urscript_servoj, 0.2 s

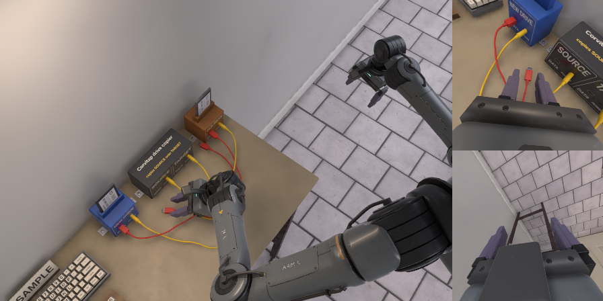R joints 17 -5 -7 88 11 -101 77, 536 -163 963, 6 9 -99, -98 -18 -7, 94. L joints 12 56 -46 90 -10 -74 -60, 459 528 901, 31 67 -68, 91 -42 0, 35. Torso joints 577. Base. Camera -33 632 2144, 42 -23 -88, -45 -89 2
servoj([0.2999, -0.0818, -0.1243, 1.5304, 0.1925, -1.7703, 1.3452]) # right
rq_move(0) # right
servoj([0.2177, 0.9779, -0.7961, 1.5777, -0.1760, -1.2959, -1.0410]) # left
rq_move(161) # left
set_torso([0.577])
set_base([0.000, 0.000, 0.0000])

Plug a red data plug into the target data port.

servoj([0.2339, 0.9797, -0.8241, 1.5598, -0.1628, -1.2733, -1.0468]) # left
set_base([0.000, 0.000, -0.0004])
